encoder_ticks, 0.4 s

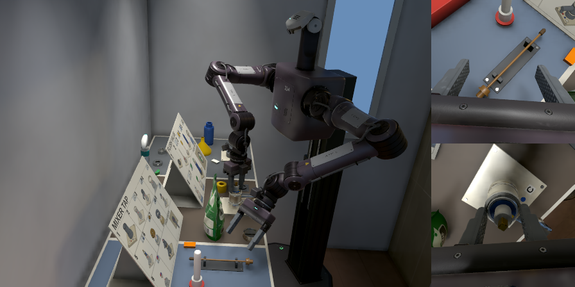R joints 99 -8 -113 95 -64 6 80, 347 99 99, 0 1 -100, -92 -39 0, 44. L joints 23 95 -63 125 -10 -46 -66, 445 416 109, 66 26 -70, 37 -93 0, 90. Torso joints 762. Base. Camera 814 1282 860, -27 -87 -41, -96 28 4
3169,1958,759,3133,1314,2117,2960,44,2309,3130,1333,3475,1931,1529,1293,90,762,0,0,2048

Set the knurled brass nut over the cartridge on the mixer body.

3196,1970,790,3152,1290,2139,2968,45,2308,3130,1333,3475,1933,1528,1292,90,762,0,0,2048
